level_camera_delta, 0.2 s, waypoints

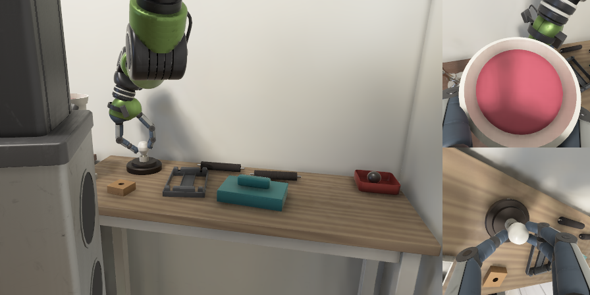R -226 297 983, 34 94 8, 91 -35 22, 26, tips 0 -21 145, 12 23 146, -12 22 146. L -384 196 886, 36 69 63, 87 -1 -50, 81, tips 0 50 145, 12 -46 147, -12 -50 146. Base. Camera 369, 1 29 96, 100 -2 0

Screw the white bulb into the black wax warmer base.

R500502504501569501485t500512496i500490497m500489496 L500499500500500500485t500476498i500517498m500521499 B500500500
